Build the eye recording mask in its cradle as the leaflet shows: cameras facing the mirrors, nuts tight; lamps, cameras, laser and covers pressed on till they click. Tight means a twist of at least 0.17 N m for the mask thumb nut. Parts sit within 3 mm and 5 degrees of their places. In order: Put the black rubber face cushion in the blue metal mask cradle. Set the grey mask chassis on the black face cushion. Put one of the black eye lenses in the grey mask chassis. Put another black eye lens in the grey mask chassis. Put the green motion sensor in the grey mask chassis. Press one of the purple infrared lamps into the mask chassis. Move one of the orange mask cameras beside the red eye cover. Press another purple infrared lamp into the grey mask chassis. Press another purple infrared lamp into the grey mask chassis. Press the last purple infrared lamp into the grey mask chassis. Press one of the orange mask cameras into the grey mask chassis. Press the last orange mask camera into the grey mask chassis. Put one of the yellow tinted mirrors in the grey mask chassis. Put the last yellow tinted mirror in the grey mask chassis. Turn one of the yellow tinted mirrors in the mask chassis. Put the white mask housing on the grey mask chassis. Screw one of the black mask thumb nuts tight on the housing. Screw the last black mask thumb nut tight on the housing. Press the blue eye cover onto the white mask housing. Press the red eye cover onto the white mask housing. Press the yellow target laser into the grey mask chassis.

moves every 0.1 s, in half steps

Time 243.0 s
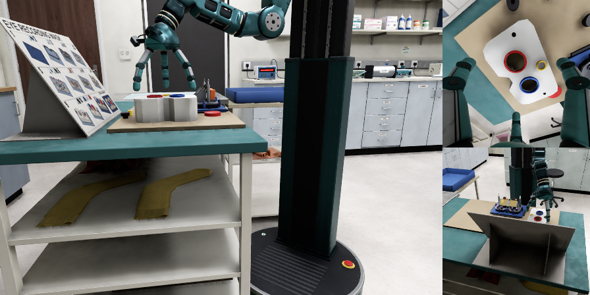C515 R460511463500600500578500563148t500416652i573542653m427542652e535467494

R500518502
R500534502
R500542502
R500538500
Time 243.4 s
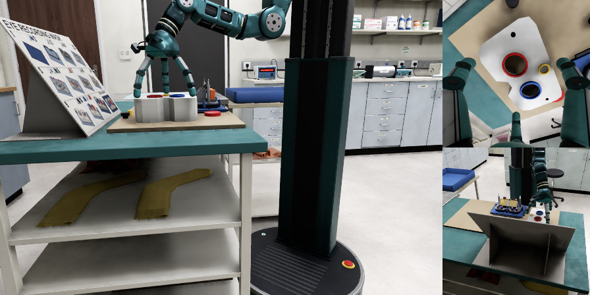C515 R460517463500600500578500563148t500416652i573542653m427542652e535468495

R500532500
R500522500
R500512500
hold
